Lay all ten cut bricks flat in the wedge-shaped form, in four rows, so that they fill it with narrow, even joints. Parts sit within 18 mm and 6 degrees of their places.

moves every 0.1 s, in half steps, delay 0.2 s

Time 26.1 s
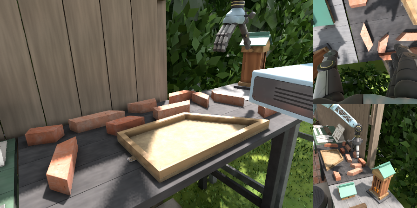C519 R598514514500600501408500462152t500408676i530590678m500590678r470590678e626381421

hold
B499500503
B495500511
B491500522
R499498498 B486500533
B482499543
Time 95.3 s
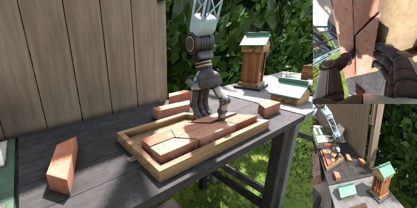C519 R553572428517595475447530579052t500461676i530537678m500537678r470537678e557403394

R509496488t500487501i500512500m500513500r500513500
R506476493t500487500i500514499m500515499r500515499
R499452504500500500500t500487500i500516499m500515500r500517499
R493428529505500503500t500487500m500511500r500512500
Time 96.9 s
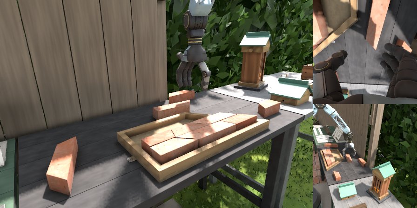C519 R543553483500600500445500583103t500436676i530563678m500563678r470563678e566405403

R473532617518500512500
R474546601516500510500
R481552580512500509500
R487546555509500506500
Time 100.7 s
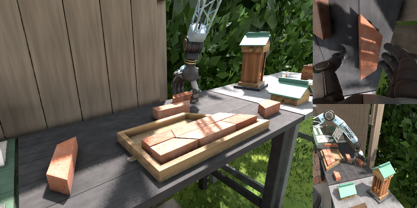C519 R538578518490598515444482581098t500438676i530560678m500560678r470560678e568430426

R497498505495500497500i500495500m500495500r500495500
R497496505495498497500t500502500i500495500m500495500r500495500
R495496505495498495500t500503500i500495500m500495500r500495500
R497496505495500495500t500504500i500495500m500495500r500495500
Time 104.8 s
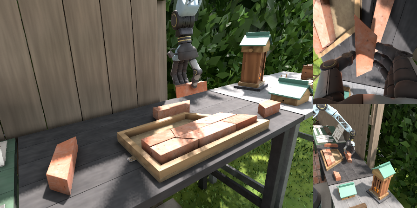C519 R536551474510599487444516581047t500464676i530535678m500535678r470535678e559407400

R502510384487500493500
R501518400489500493500
R502520429
R501518453
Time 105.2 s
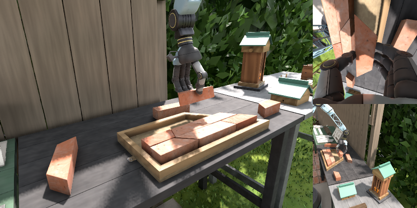C519 R536552447515597480445525580047t500464676i530535678m500535678r470535678e557400389

R501508478
hold
hold
hold
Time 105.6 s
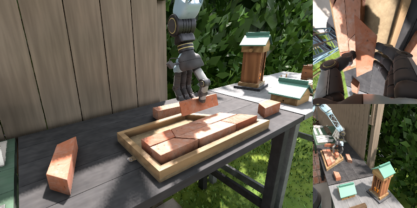C519 R536556435516596477446528579047t500464676i530535678m500535678r470535678e555399386

hold
R497504503
R494512507500502500500
R497526505
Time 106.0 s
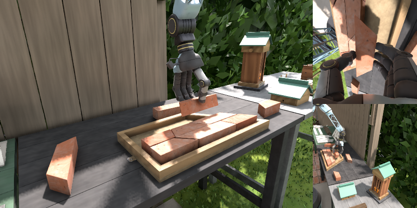C519 R536557435516596477446528579047t500464676i530535678m500535678r470535678e555399386

R500534502
R502540500
R502538500
R504530499
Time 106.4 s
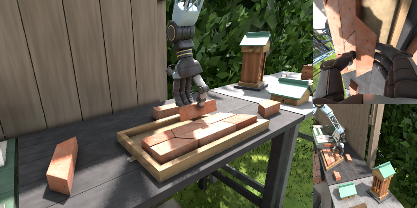C519 R535563436516596477447528580047t500464676i530535678m500535678r470535678e553403389

R504522499
R504514499
R502506500
R500500500
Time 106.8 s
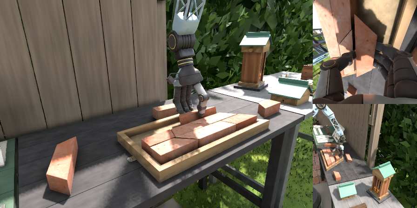C519 R536571436516596477447528580047t500464676i530535678m500535678r470535678e550407393

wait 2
R500502498t500516496i500491498m500491498r500490498
Rt500501500i500499500m500499500r500499500
R503502497t500499500i500501500m500501500r500501500
R506500493t500499500
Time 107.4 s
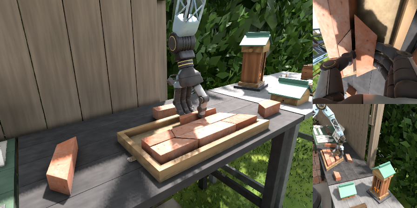C519 R536572436516596477447528580048t500464676i530535678m500535678r470535678e550408394

R509498488t500499500i500500499m500500499r500500499
R509496486i500501500m500501500r500501500
R509496486t500496500i500505500m500505500r500505500
R511498486t500492500i500508500m500508500r500508500
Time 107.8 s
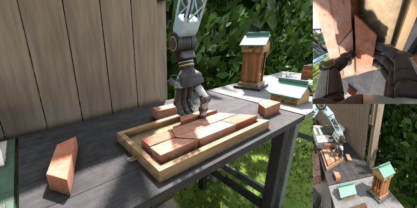C519 R537572435516596477447528580052t500461676i530537678m500536678r470536678e550408393

R512498484t500489500i500512500m500511500r500511500
R509496488i500510500m500510500r500510500
R504476493i500508500m500508500r500508500
R499452504500500500500i500502500m500503500r500502500
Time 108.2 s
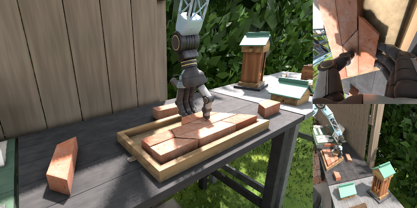C519 R539571432516596477446528580065t500456676i530545678m500545678r470544678e551406392

R485428527505504505500i500498500m500498500r500498500
R471420555510506509500i500496500
R456444582514506509500m500497500r500497500
R445478602516508510500m500498500
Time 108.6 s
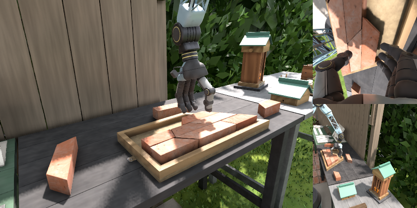C519 R538562434514597479447525581077t500451676i530551678m500551678r470550678e555400387

R439504611518510510500
R442516610520508513500
R449532595518506510500
R457542578514506509500
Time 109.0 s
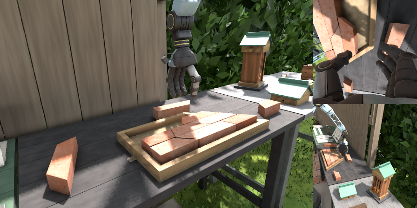C519 R528555454506599489451512586074t500451676i530548678m500548678r470548678e556401389

R469540554509504506500
R482530535
R492518515
hold
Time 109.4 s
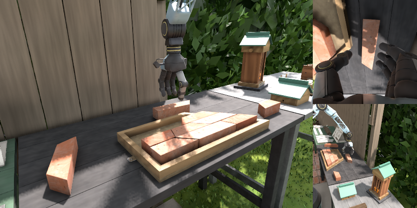C519 R519562472501600499454502589074t500451676i530548678m500548678r470548678e551410398

hold
R500498500
hold
hold
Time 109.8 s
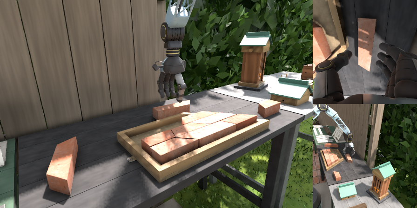C519 R518564474500600499454501589074t500451676i530548678m500548678r470548678e550413399

hold
R500514500t500503500i500497500m500496500r500496500
R500530500502500500500t500505500i500495500m500495500r500495500
R500542500m500495500r500495500
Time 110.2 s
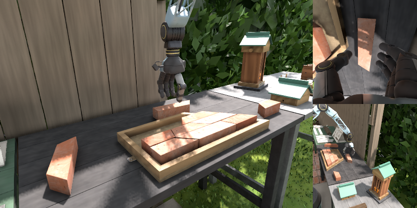C519 R518564474500600500454500589074t500451676i530548678m500548678r470548678e550413399

R500544498t500505500i500495500m500495500r500495500
R500538500t500505500i500495500m500495500r500495500
R502528500t500505500i500495500m500495500r500495500
R502518499t500505500i500495500m500495500r500495500
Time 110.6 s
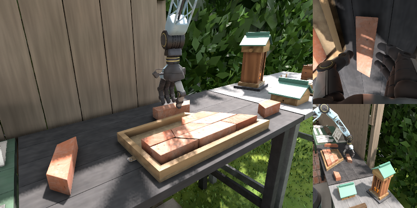C519 R518573474500600500454500589063t500455676i530542678m500542678r470542678e548417402

R500508498t500505500i500495500m500495500r500495500
Rt500505500i500495500m500495500r500495500
Rt500505500i500495500m500495500r500495500
Rt500501500i500499500m500499500r500499500
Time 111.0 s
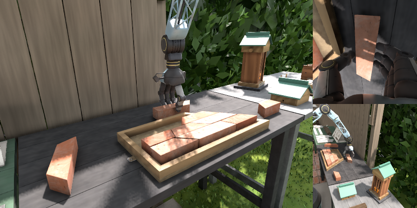C519 R518576474500600500454500589053t500461676i530537678m500537678r470537678e548419404

Rt500511498i500494499m500494499r500494499
Rt500523493i500488497m500488497r500488497
Rt500532488i500483495m500482495r500482495
R500496500
R500476500t500531489i500482496m500481495r500481495
R500448500
R499410496
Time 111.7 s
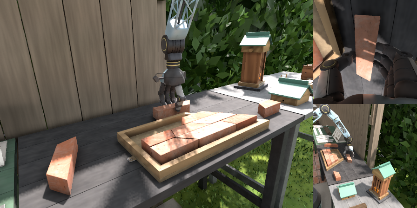C519 R518576474500600500454500589048t500464675i530535678m500535678r470535678e548419404

R495382485496498499500
R485396451491496496500e507448442
R476430418488494491500e491462440
R468466392484494488500
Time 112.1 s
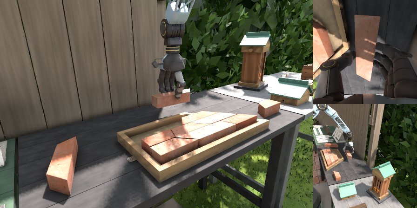C519 R517558471500600499453501588047t500464675i530535678m500535678r470535678e551410397

R469480386484494490500
R470488384484494490500
R466488381484494490500
R466494381484494490500
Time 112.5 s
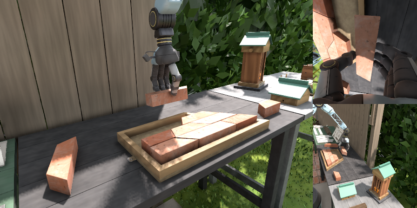C519 R511552449507599488450514585047t500464675i530535678m500535678r470535678e549404386

R469500386484494488500
R472510399486494491500
R475518414487496493500
R483518439493498496500
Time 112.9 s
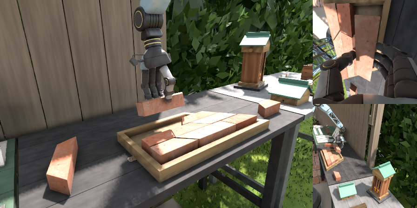C519 R503552424515596478447527581047t500464675i530535678m500535678r470535678e544402377

R489514460
R496504481
R499498496
hold
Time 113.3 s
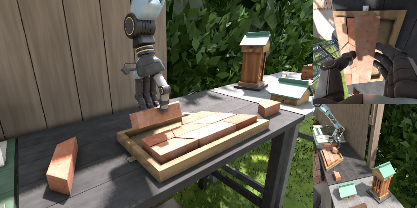C519 R500556412518595474447531579047t500464675i530535678m500535678r470535678e540404374

hold
hold
R499502504498500500500
R499512506496502499500
R499526506
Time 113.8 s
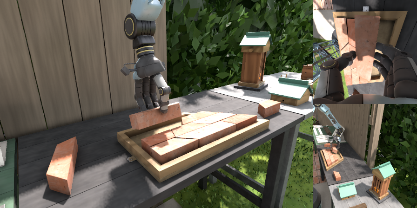C519 R500557412518595474447531579047t500464675i530535678m500535678r470535678e540404374

R500536502
R500540500
R500540498
R502532499
